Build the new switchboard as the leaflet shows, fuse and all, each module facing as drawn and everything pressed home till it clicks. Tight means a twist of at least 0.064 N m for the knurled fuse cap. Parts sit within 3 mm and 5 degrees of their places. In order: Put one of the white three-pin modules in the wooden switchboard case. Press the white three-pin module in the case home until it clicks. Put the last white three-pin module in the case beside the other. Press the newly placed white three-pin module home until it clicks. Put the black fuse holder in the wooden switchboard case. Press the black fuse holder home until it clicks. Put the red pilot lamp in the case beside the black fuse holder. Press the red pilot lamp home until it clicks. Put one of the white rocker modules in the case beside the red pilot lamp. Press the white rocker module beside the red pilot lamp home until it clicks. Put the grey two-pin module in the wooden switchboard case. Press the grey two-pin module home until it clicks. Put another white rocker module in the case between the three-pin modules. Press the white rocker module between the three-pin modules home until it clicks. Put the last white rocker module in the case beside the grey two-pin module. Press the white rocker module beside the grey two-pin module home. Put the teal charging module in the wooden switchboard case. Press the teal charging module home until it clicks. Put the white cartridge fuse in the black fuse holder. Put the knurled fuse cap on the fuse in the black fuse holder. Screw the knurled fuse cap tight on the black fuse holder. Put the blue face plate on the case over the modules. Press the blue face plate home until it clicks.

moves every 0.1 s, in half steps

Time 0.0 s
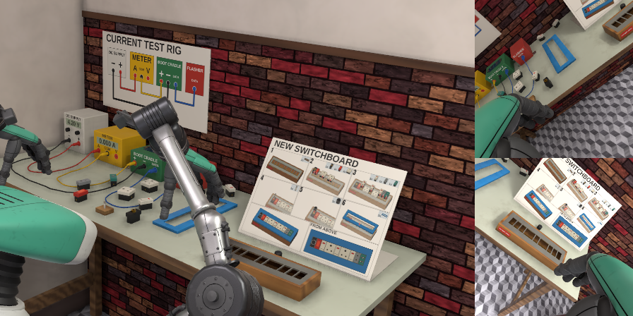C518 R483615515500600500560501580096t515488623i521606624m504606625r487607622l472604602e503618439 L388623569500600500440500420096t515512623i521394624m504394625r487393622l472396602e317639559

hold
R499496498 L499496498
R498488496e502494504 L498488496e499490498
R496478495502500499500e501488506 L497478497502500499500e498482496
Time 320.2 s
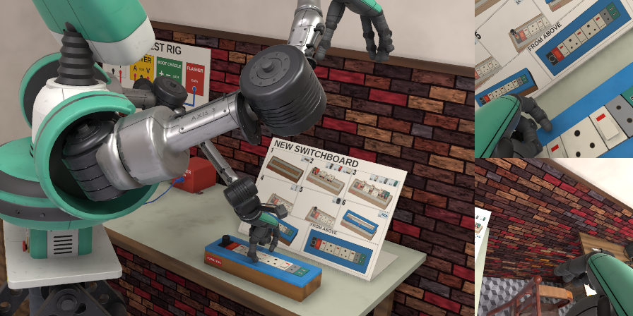C518 R553538519499600500593501537096t515488623i521606624m504606625r487607622l472604602e518541444 L529675585500600500442500418040t515492617i515416618m506456574r490460566l478461559e459586618

hold
L497474500t500503505i500494507
L496444498t499504507i500494508
L495418494t501503506i500497505e490458513
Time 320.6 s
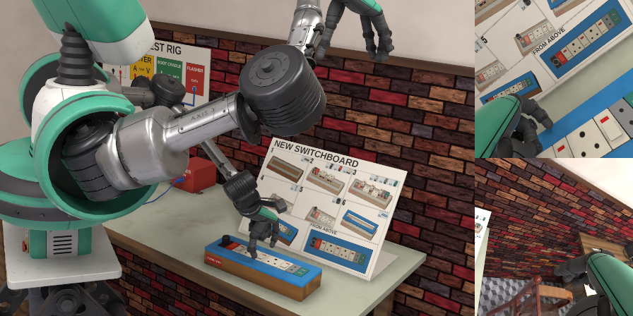C518 R553538519499600500593501537096t515488623i521606624m504606625r487607622l472604602e518541444 L528671585500600500442500418045t515494620i515410623m506456574r490460566l478461559e458584619

L490406485501500502500t501501503e492452512
L482402476t502501501e492454509
L474406470e492460506
L471408466t499501500e494462502
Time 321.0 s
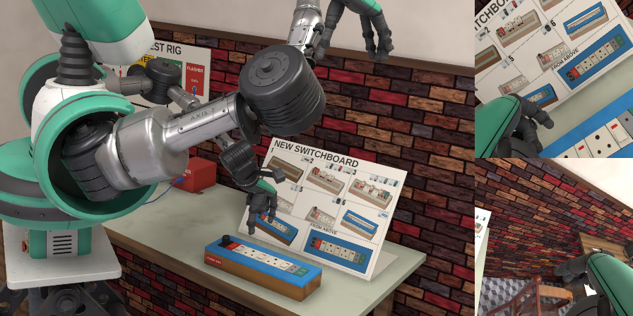C518 R553538519499600500593501537096t515488623i521606624m504606625r487607622l472604602e518541444 L525652581500600500442500418048t516496624i515409626m506456574r490460566l478461559e456574622

L470414465e497462500
L476426468
L479446476
L491470487
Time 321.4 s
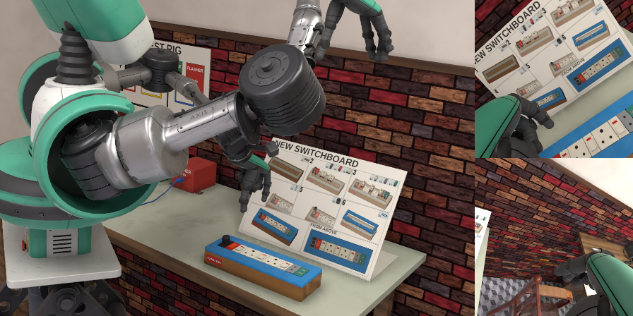C518 R553538519499600500593501537096t515488623i521606624m504606625r487607622l472604602e518541444 L519634574500600500442500418049t515497624i515409626m506456574r490460566l478461559e455568622

L497490497
L500498500
L500500500500502500500
hold
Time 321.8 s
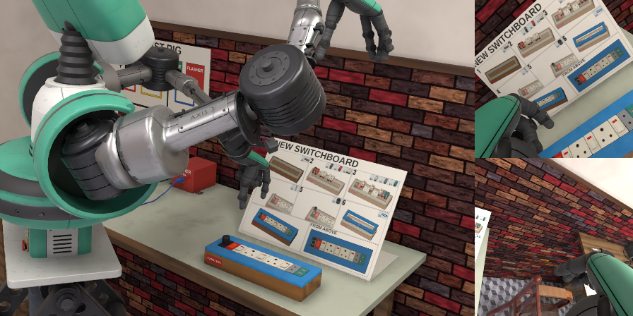C518 R553538519499600500593501537096t515488623i521606624m504606625r487607622l472604602e518541444 L519632573500600500442500418049t515497624i515409626m506456574r490460566l478461559e455567621

hold
hold
hold
hold
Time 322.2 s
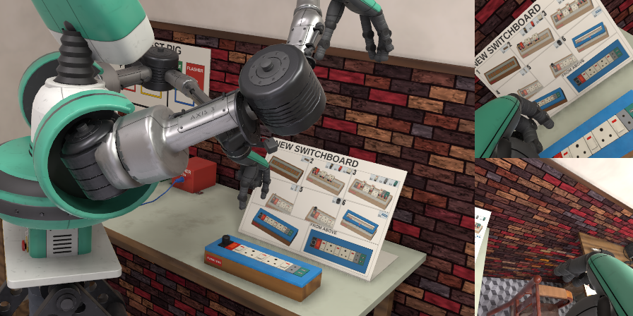C518 R553538519499600500593501537096t515488623i521606624m504606625r487607622l472604602e518541444 L519632573500600500442500419049t515497624i515409626m506456574r490460566l478461559e455567622

hold
hold
hold
hold
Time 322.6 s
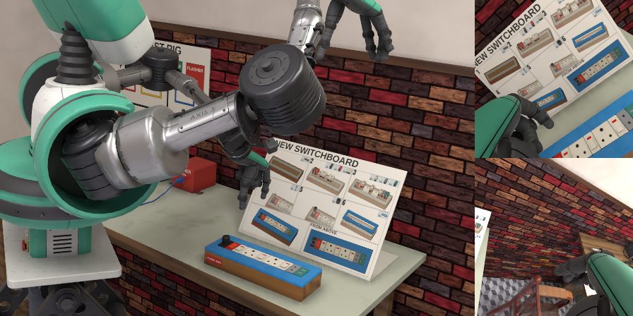C518 R553538519499600500593501537096t515488623i521606624m504606625r487607622l472604602e518541444 L519632573500600500442500419049t515497624i515409626m506456574r490460566l478461559e455567622

done
